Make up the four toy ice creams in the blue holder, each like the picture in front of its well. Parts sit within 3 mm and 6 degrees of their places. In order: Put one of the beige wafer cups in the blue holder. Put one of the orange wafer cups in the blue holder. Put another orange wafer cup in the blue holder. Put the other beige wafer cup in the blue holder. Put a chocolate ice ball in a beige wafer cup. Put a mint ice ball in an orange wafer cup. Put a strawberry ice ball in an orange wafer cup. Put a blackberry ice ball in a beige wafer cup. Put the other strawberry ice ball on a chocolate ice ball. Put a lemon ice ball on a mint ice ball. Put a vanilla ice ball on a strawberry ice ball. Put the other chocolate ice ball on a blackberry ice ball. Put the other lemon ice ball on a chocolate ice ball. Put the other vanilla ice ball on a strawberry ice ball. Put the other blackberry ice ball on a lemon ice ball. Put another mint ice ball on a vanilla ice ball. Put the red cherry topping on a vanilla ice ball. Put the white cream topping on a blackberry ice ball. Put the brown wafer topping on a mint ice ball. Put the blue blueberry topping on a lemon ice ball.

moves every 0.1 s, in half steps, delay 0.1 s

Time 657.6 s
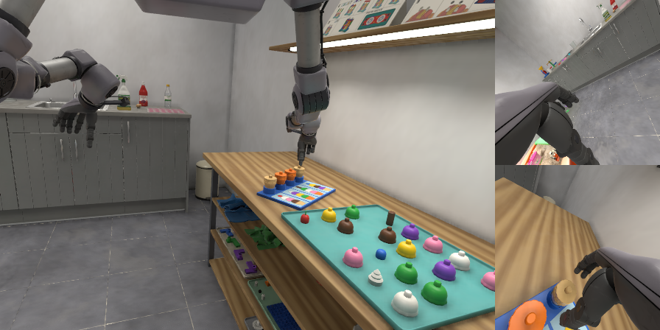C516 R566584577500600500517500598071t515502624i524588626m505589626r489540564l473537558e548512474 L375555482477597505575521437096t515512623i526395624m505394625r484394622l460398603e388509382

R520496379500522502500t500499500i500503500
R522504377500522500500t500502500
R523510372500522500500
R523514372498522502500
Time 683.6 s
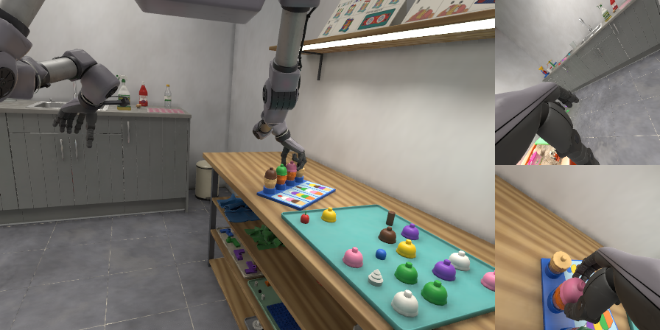C516 R555590564500600500598500519041t514516624i523573626m505571625r488541559l473539554e525511483 L375555482477597505575521437096t515512623i526395624m505394625r484394622l460398603e388509382

hold
hold
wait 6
R500502500t500506500
R500504500t500503500i500499500m500499500
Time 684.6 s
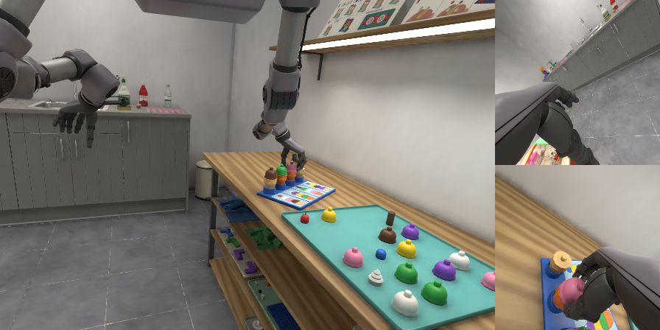C516 R555590564500600500598500519041t515516625i523573626m505571625r488541559l473539554e525511483 L375555482477597505575521437096t515512623i526395624m505394625r484394622l460398603e388509382

Rt500500499i500501500m500501500
Rt500499500
R500500498i500501500m500501500
R500490500t500499500i500501500m500501500
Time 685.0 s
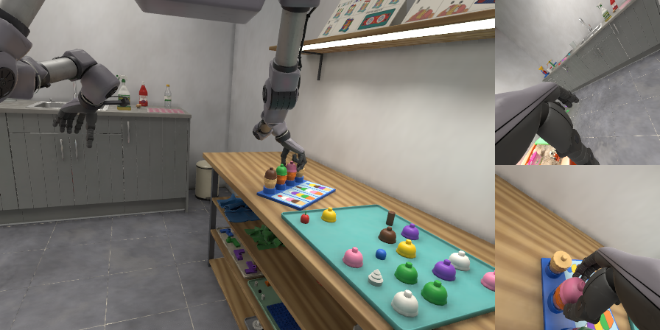C516 R555590564500600500598500519044t515514625i523574626m505572625r488541559l473539554e525511483 L375555482477597505575521437096t515512623i526395624m505394625r484394622l460398603e388509382

R500474500t500498500i500502500m500502500
R502456498t500495500i501507500m500507500r500500502l500500501
R508438488t500493500i501510500m500511500r500499504l500499503
R522428474t500491500i501511500m500513500r500499505l500499504
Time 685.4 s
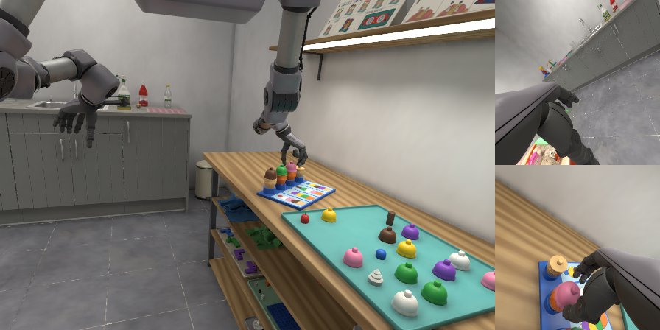C516 R555583564500600500598500519052t515511625i523579626m505577625r489541560l473539555e526513481 L375555482477597505575521437096t515512623i526395624m505394625r484394622l460398603e388509382

R551450441t500490500i501511500m500512500
R576484408t500490500i501510500m500511500r500500503l500500502
R587508390t500492500i501508500m500509500
R587514390t500497500
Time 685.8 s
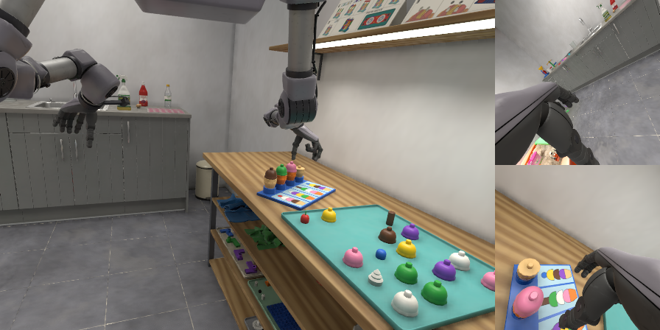C516 R564574552500600500598500519076t515500625i525591626m505591625r489540565l473538558e536518465 L375555482477597505575521437096t515512623i526395624m505394625r484394622l460398603e388509382

R588516394
R586516396
R588518394
R586518394
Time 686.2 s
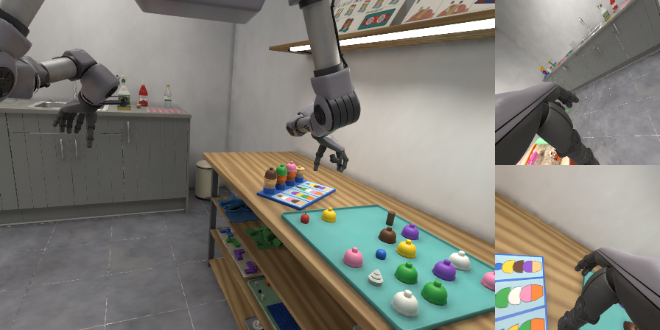C516 R586578526500600500598500519084t515497625i525596626m505596625r489540566l473538559e556516442 L375555482477597505575520437096t515512623i526395624m505394625r484394622l460398603e388509382

R584520395
R584522395
R584522397
R586524396
